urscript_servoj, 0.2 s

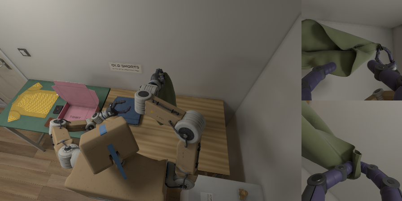R joints 162 3 -109 91 -78 6 156, 478 -120 1490, 90 -13 -43, 44 36 82, 1, tips 0 -4 145, 0 14 147. L joints 65 52 -107 103 47 27 -98, 439 119 1221, 36 -86 37, -1 39 92, 50, tips 0 34 146, 0 -33 146. Torso joints 614. Base. Camera -172 -202 2144, 58 14 -80, 18 -98 -5
servoj([2.8228, 0.0503, -1.9092, 1.5830, -1.3647, 0.1080, 2.7166]) # right
rq_move(253) # right
set_thumb([0.000, -0.004, 0.145]) # right
set_index([0.000, 0.014, 0.147]) # right
servoj([1.1264, 0.9139, -1.8640, 1.8001, 0.8285, 0.4717, -1.7022]) # left
rq_move(154) # left
set_thumb([0.000, 0.034, 0.146]) # left
set_index([0.000, -0.033, 0.146]) # left
set_torso([0.614])
set_base([0.000, 0.000, 0.0000])

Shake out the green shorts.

servoj([2.8286, 0.0312, -1.9112, 1.5473, -1.3678, 0.1185, 2.6943]) # right
rq_move(255) # right
set_thumb([0.000, 0.025, 0.125]) # right
set_index([0.000, -0.032, 0.114]) # right
servoj([1.0820, 0.8650, -1.8302, 1.7578, 0.8584, 0.4986, -1.5798]) # left
rq_move(174) # left
set_thumb([0.000, 0.031, 0.146]) # left
set_index([0.000, -0.030, 0.146]) # left
